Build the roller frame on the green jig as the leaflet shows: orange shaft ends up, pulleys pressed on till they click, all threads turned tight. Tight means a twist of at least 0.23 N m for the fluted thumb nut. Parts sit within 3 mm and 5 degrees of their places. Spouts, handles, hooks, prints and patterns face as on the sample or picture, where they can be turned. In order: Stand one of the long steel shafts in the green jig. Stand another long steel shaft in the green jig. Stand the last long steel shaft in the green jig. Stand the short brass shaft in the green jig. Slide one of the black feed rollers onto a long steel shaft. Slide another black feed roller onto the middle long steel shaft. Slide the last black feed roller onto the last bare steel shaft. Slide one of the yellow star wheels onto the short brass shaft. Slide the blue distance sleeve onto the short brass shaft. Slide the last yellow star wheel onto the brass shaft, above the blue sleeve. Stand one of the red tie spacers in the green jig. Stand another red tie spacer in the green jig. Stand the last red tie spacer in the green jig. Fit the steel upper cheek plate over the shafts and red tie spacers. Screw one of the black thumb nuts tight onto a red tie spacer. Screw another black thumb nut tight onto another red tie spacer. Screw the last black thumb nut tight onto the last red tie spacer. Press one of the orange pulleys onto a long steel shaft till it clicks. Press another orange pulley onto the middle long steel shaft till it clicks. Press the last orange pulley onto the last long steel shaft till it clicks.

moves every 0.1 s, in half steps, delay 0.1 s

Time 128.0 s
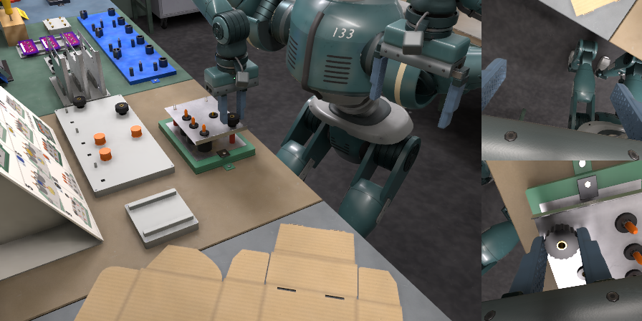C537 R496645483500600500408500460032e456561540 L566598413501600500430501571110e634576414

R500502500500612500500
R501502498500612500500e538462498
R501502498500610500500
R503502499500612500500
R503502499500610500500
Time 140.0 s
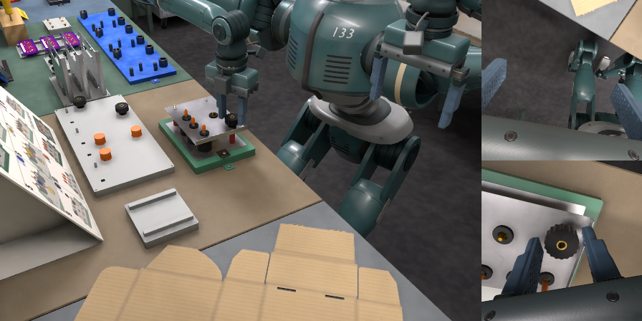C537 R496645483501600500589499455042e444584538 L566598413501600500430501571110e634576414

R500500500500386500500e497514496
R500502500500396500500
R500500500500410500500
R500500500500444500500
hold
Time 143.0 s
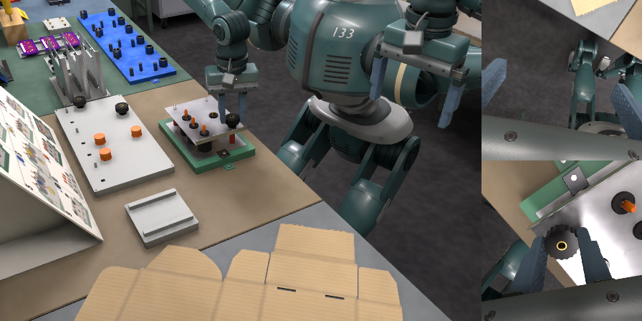C537 R496645483500600500400500493032e451568540 L566598413501600500430501571110e634576414

R500500500500614500500
R500498500500614500500e527466501
R501498498500614500500
R501498498500616500500
R501498498500616500500e534462500
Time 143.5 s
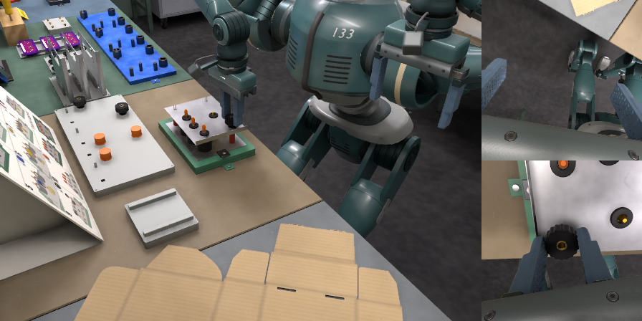C537 R496645483500600500443500582032e458559540 L566598413501600500430501571110e634576414

R501498498500614500500
R503498499500612500500
R503498499500604500500
R503498499500590500500
R501498498500556500500
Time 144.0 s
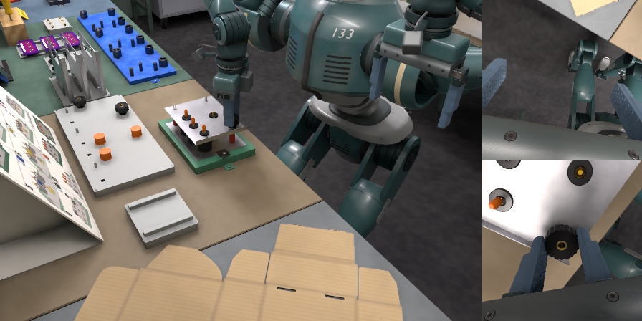C537 R496645483500600501538499593032e467550540 L566598413501600500430501571110e633576414

hold
hold
hold
R503498499500498500510
hold
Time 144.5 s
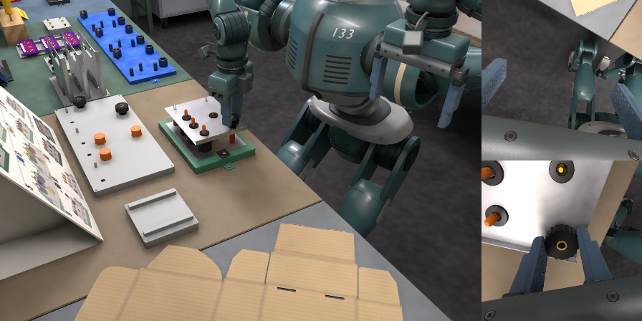C537 R496645483500600501553499585034e470548539 L566598413501600500430501571110e634576414

hold
R500500500500500500500
R500500500500476500500
R500500500500430500500
R499502502500398500500
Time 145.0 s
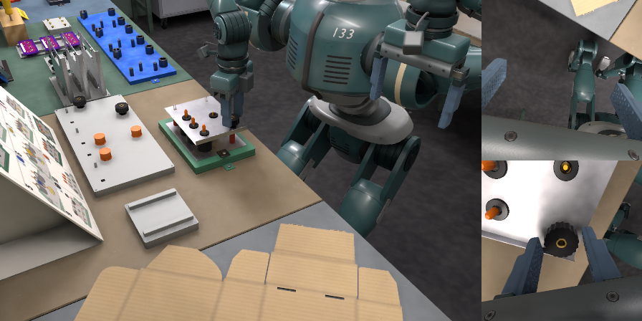C537 R496645483500600500542499591042e469548539 L566598413501600500430501571110e634576414

R497502501500386500500e460536503
R498500499500386500500
R500500500500386500500
R500500500500386500500
R500500500500386500500
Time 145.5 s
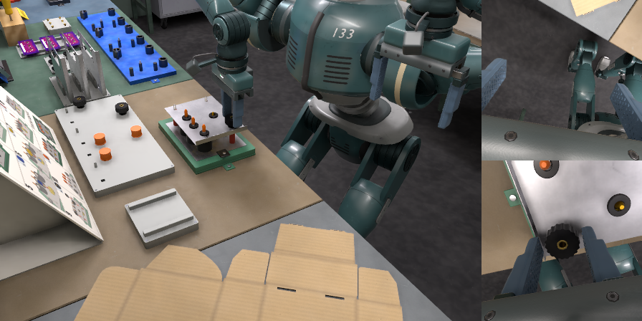C537 R496645483500600500443500582042e459558540 L566598413501600500430501571110e634576414

R500500500500386500500e475532500
R500500500500386500500
R500500500500384500500
R500502500501384498500e480530498
R500502500501386498500
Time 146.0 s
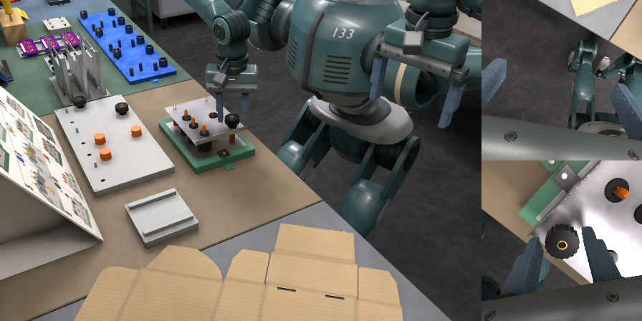C537 R496645483500600500400500493042e452567540 L566598413501600500430501571110e634576414

R500500500500386500500
R500500500500386500500
R500500500500386500500e488524498
R500500500500384500500
R500500500500384500500
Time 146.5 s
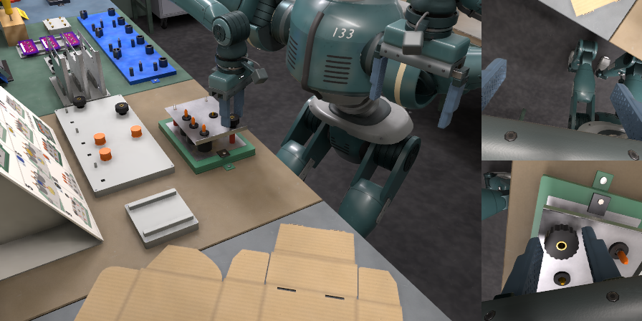C537 R496645483500600500456500410042e448575539 L566598413501600500430501571110e634576414

R500502500501384498500e490524497
R500500500500386500500
R500500500500386500500
R500500500500386500500
R500500500500384500500e495518497
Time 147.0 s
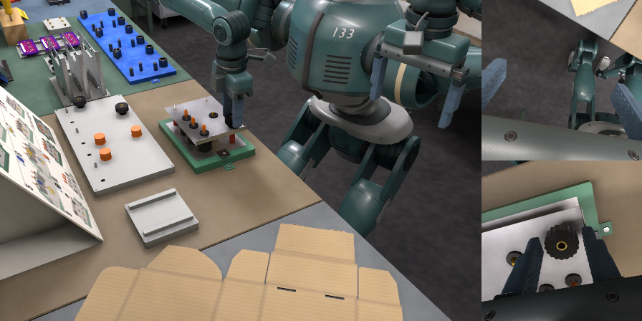C537 R496645483500600500555500417042e445581538 L566598413501600500430501571110e634576414

R500500500500386500500
R500500500500386500500
R500502500501386498500e496520495
R500500500500390500500
R500500500500400500500
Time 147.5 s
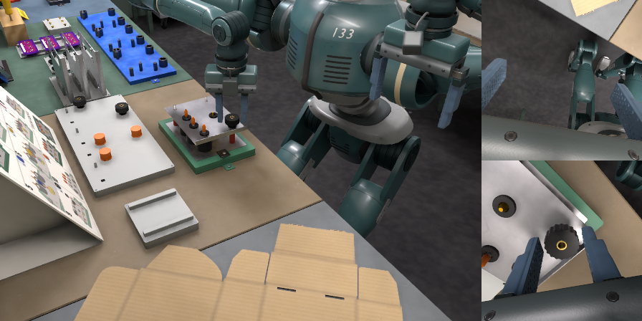C537 R496645483501600500600499505042e444587537 L566598413501600500430501571110e634576414

R500500500500426500500
R500500500500464500500
R500500500500490500500
hold
R500500500500500500479
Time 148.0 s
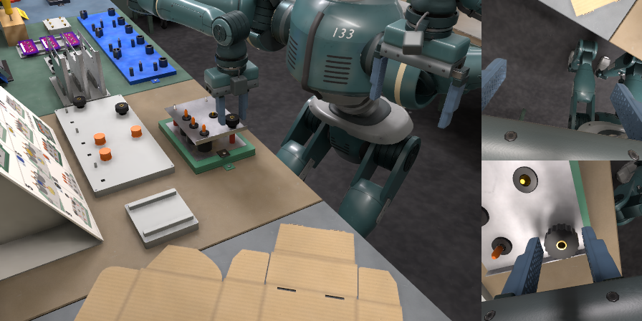C537 R496645483501600500588499547042e443590537 L566598413501600500430501571110e634576414

R500500500
hold
hold
R500500500500526500500
R500500500500568500500e504486502
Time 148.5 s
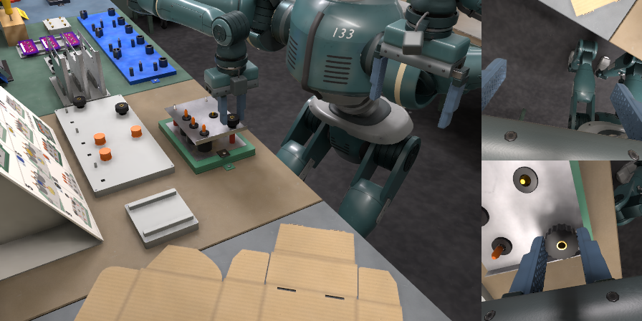C537 R496645483501600500589499545032e443590537 L566598413501600500430501571110e634576414

R500500500500600500500
R500500500500612500500e508476502
R500500500502614501500
R500500500502612501500
R500500500502614501500e509474500
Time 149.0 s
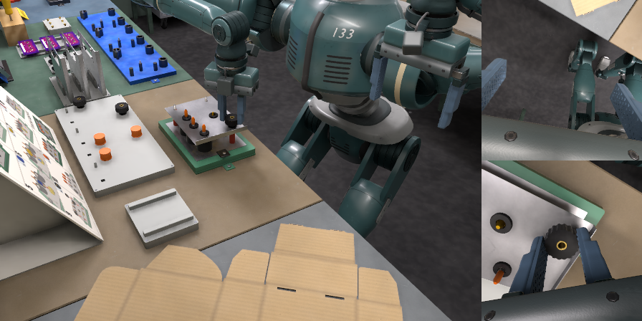C537 R496645483501600500590499457032e444585538 L566598413501600500430501571110e634577414

R500500500502614501500
R500500500502614501500
R500500500502614501500e509476500
R500500500502614501500
R500500500502614501500
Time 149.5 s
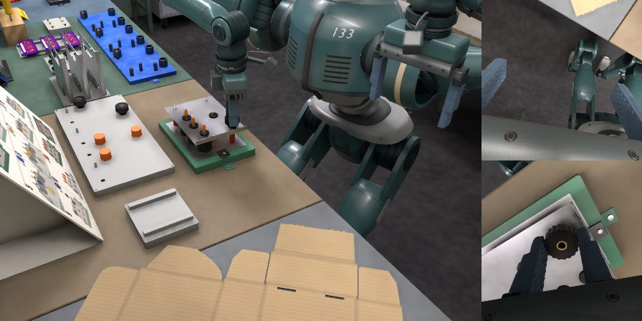C537 R496645483501600500510500400032e446580539 L566598413501600500430501571110e634576414

R500500500502614501500e512472502
R500500500500614500500
R500500500500612500500
R500500500501612498500e515470501
R500500500501614498500
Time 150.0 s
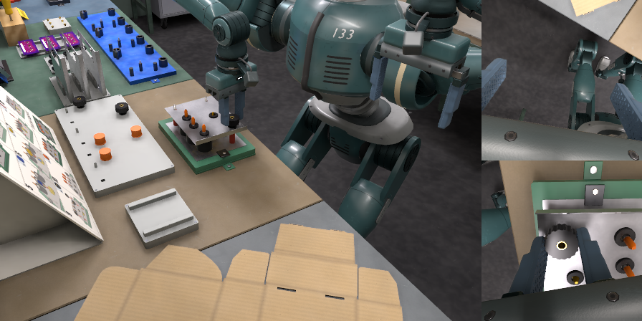C537 R496645483500600500420500440032e449573539 L566598413501600500430501571110e633577414

R500500500500614500500
R501500498501614498500
R501500498501614498500e520468502
R501500498500614500500
R501500498500614500500
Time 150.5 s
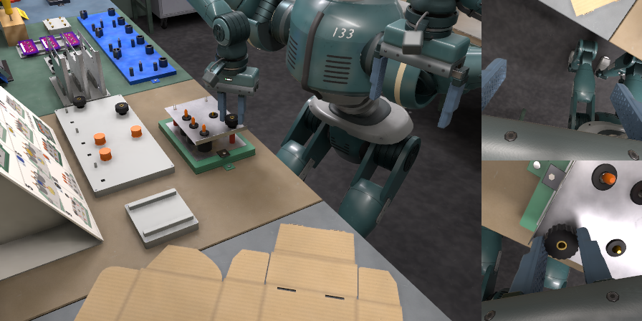C537 R496645483500600500408500538032e453565540 L566598413501600500430501571110e634576414

R501500498500608500500
R501500498500598500500e527468501
R501498498500572500500
R501498498500534500500
R501498498500510500500
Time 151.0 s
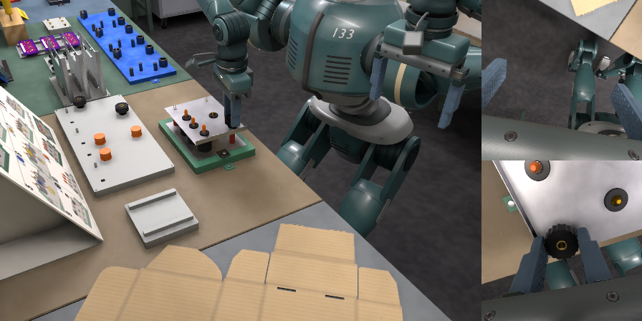C537 R496646483500600501465500594032e460557540 L566598413501600500430501571110e634577414

hold
hold
R501498498500500500510
hold
hold
hold
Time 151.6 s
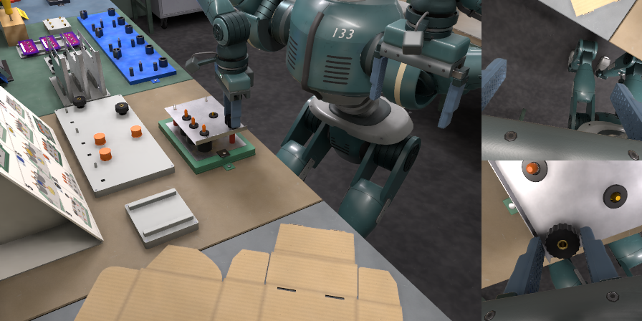C537 R496645483500600500467500594042e460557540 L566598413501600500430501571110e634576414

R499502502500474500500
R500502500500432500500
R500500500500400500500
R500500500500390500500e472532501
R499500502501388498500
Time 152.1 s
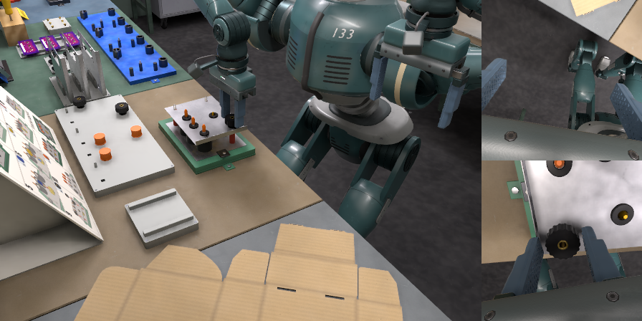C537 R496645483500600500431500573042e457561540 L566598413501600500430501571110e634577414

R499500502501388498500
R500500500500390500500e479530500
R500502500500390500500
R500502500500388500500e486526497
R500500500500388500500
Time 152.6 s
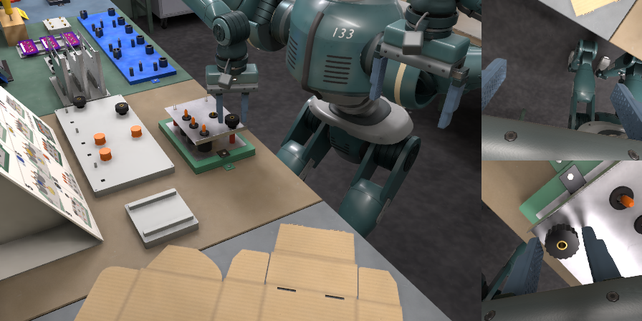C537 R496645483500600501402501480042e451569539 L566598413501600500430501571110e634576414

R500500500500390500500
R500500500500390500500e488526498
R500500500500390500500
R500500500501388498500
R500500500501388498500e490524497
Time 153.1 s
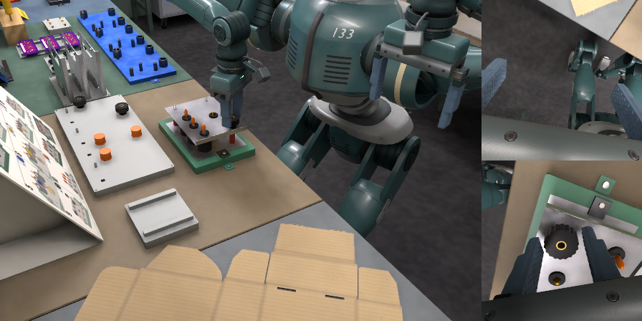C537 R496645483500600500464500407042e447576539 L566598413501600500430501571110e634576414

R500500500500390500500
R500500500500388500500e492520498
R500502500500388500500
R500502500500388500500e496518495
R500500500500388500500
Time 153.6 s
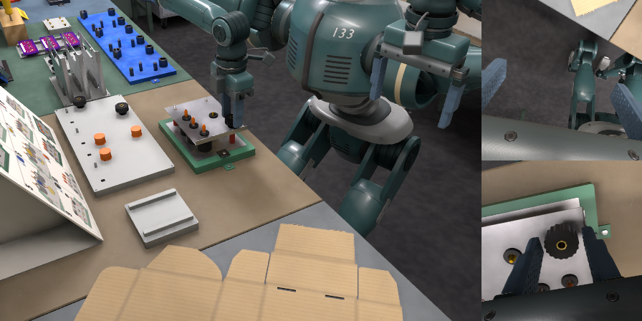C537 R496645483500600500560500420042e445583538 L566598413501600500430501571110e634576414

R500500500500394500500
R500500500500404500500
R500500500500428500500
R500500500500464500500e500500500
hold
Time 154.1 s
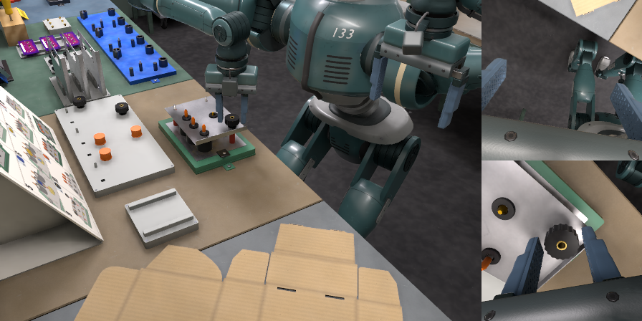C537 R496645483500600500600500496042e443588537 L566598413501600500430501571110e634576414

hold
R500500500501502498479
hold
R500500500500500500500
hold
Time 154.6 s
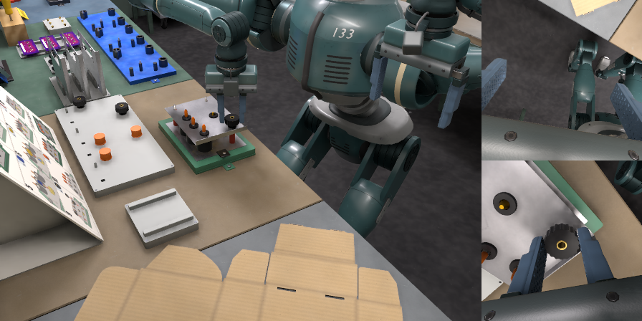C537 R496645483501600500600499500034e444587537 L566598413501600500430501571110e634576414

R500500500500524500500
R500500500500570500500
R500500500502602501500e506480501
R500500500502614501500
R500500500502614501500
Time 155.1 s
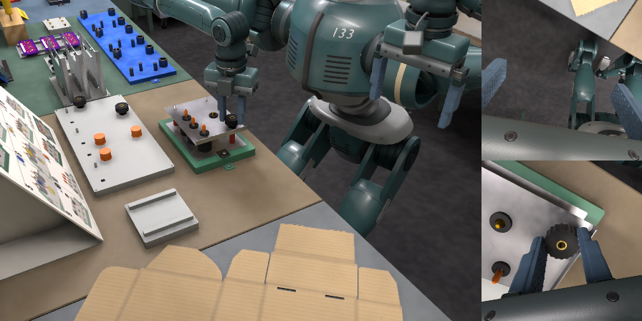C537 R496645483501600500591499459033e444585538 L566598413501600500430501571110e634577414

R500500500502614501500e508474502
R500500500502590501500
R500500500502546501500
hold
R500500500502502501500
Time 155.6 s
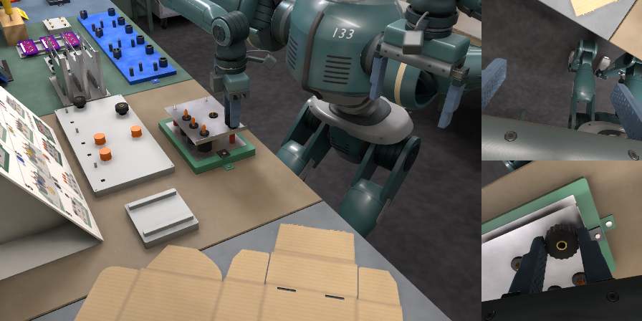C537 R496645483501600500532499405033e445581539 L566598413501600500430501571110e634576414

hold
hold
R500500500502546501500
R500500500502592501500e509478500
R500500500502612501500
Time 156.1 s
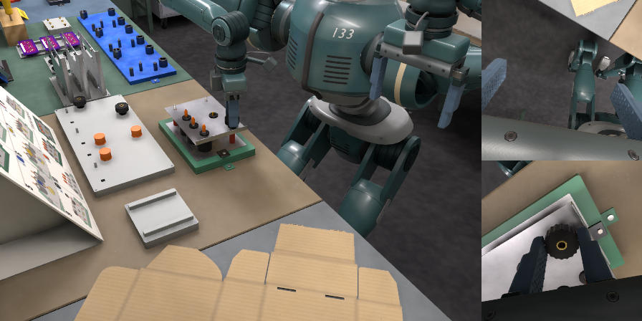C537 R496645483501600500510500400033e446580539 L566598413501600500430501571110e634577414

R500500500502614501500
R500498500502614501500e511472501
R501498498503608499500
R501498498501570498500
R501498498501530498500
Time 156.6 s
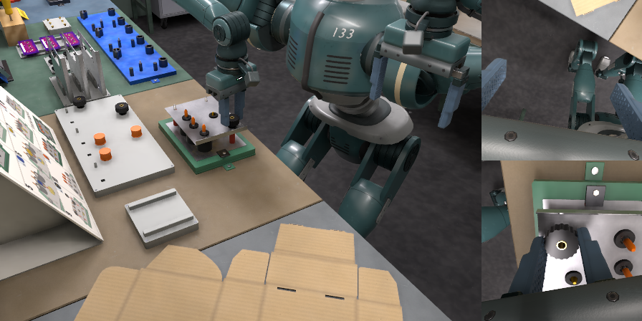C537 R496646483500600500424500435033e448574539 L566598413501600500430501571110e634576414

hold
hold
R501498498501504498510
R501498498501504498509
R500500500
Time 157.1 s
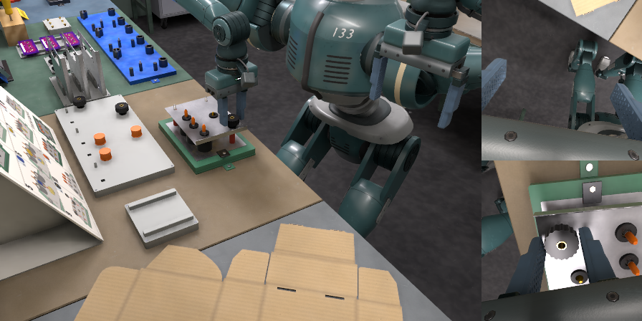C537 R496645483500600500421500439041e449573539 L566598413501600500430501571110e634576414

hold
hold
hold
R500488500
R497476501
R485468506
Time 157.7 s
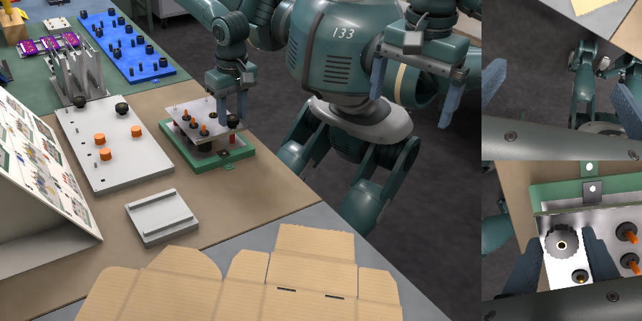C537 R496645483501600500420501440042e449573539 L566598413501600500430501571110e634576414

R476468510500498500500e498490533
R478478511500492500500
R484492509500486500500
R479500509500482500500
R470502513500478500500
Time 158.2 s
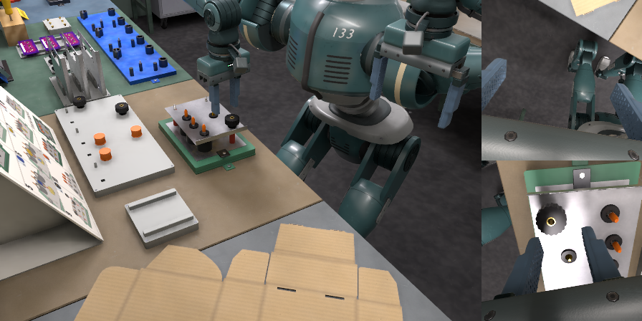C537 R491638485501600500423501436042e448572546 L566598413501600500430501571110e634576414

R452502522500472500500
R437502532500468500500
R428504536500464500500
R426504535501462503503e491528563
R431504531501462503500e494526556
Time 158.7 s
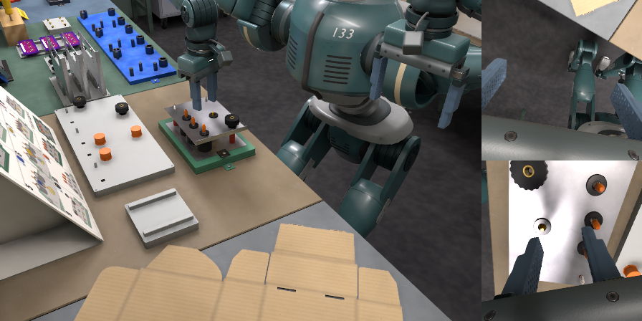C537 R478639491501600500443501418042e444579558 L566598413501600500430501571110e634576414

R439502528500464500500e498524549
R454502522500468500500
R464502517500474500500
R464504517500480500500
R452508522500482500500
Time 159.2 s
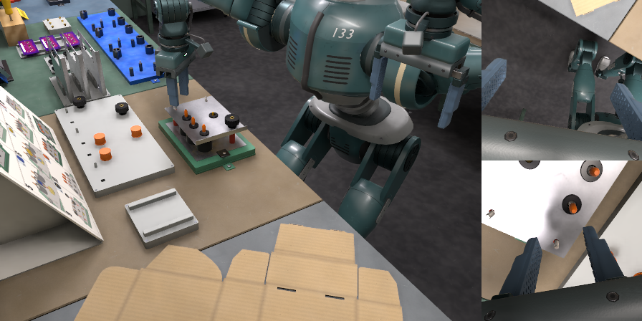C537 R463640498501600500470500405045e443585570 L566598413501600500430501571110e634577414

R436514529502478501500
R429518534502474501500
R438516530500476500500
R451514523499478502503
R455514521499474502500
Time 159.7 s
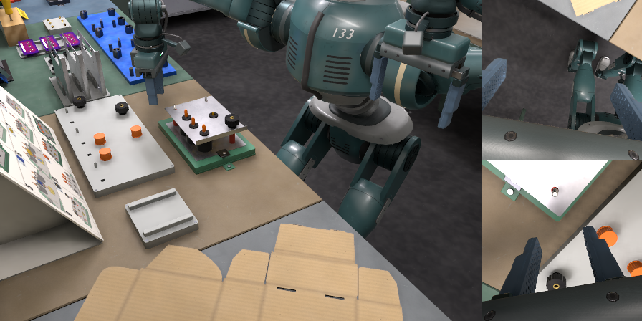C537 R448643504501600500489500401045e444592580 L566598413501600500430501571110e634577414

R451518523500470500500e506508522
R441522529500466500500
R431524531501464503500
R433524532502466501500
R442520527500470500500
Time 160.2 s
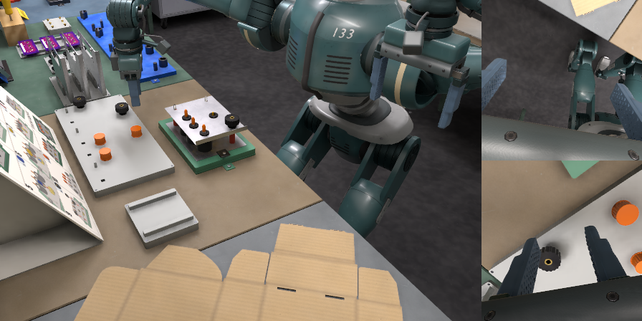C537 R433648511500600499517499402048e445595586 L566598413501600500430501571110e634576414

R457514520500478500500
R474508513499486502500
R488504505
R496502503500498500500
hold
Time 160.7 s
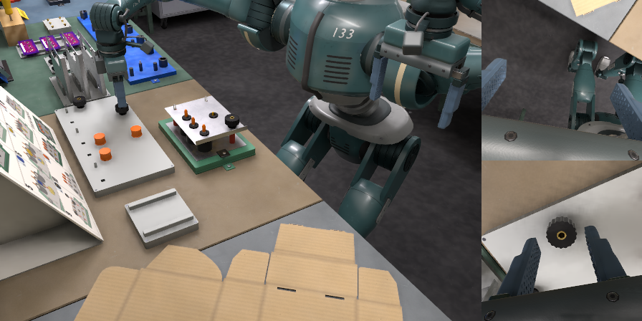C537 R423651516500600499534499406048e446598588 L566598413501600500430501571110e634576414

hold
R501510498
R501520498
R500524500
R500522500500498500494
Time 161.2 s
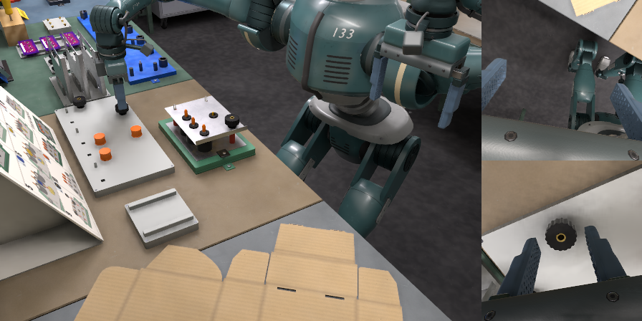C537 R423654516500600499535499406048e446598588 L566598413501600500430501571110e634576414

R500516500
R500508500
R500502500
hold
R500500500500500500460
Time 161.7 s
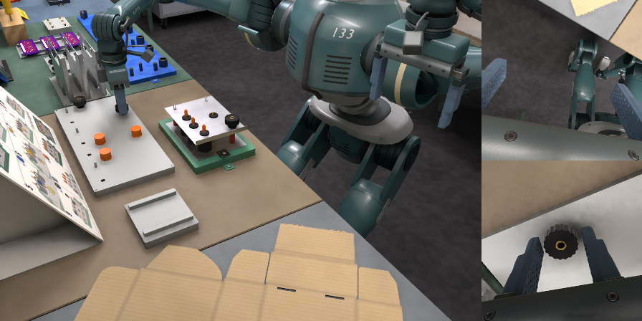C537 R423657516500600499535499406042e446599588 L566598413501600500430501571110e634576414

R500500500500500500460
R500500500500500500466
hold
R500498500
R500488500
R504474500
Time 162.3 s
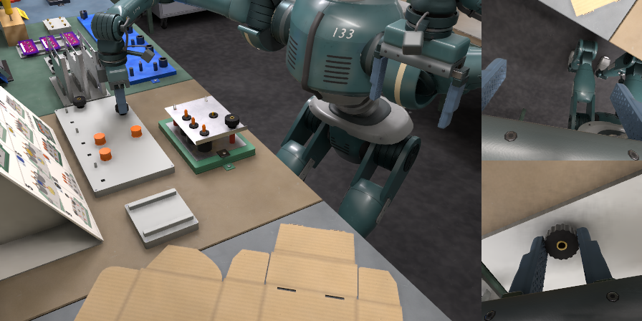C537 R423657516500600500535499406032e446599588 L566598413501600500430501571110e634576414

R526458498500502500500
R553452495500504500500
R581458494500504500500
R601470494500504500500e506486506
R611476492501506498500e503482499
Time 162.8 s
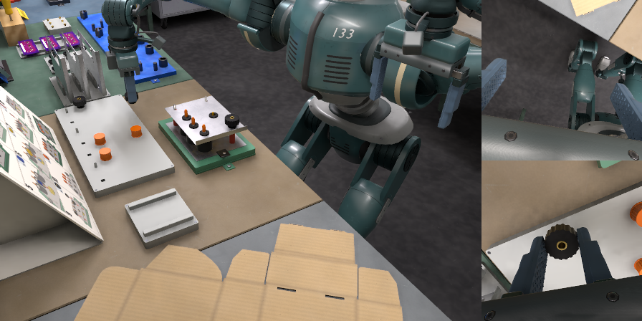C537 R434647515500600499533499406032e447598589 L566598413501600500430501571110e634576414

R614476492501506498500
R614476492501506498500
R612478491501506498500
R605480491499506497500
R593484492e496464466
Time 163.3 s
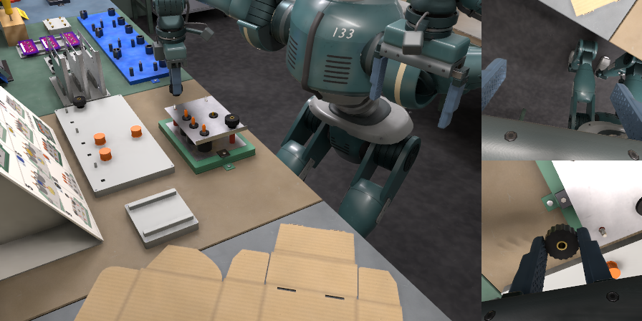C537 R463641513500600500528500404032e446592586 L566598413501600500430501571110e634576414

R567490493
R543494496500502500500
R520498497
hold
hold
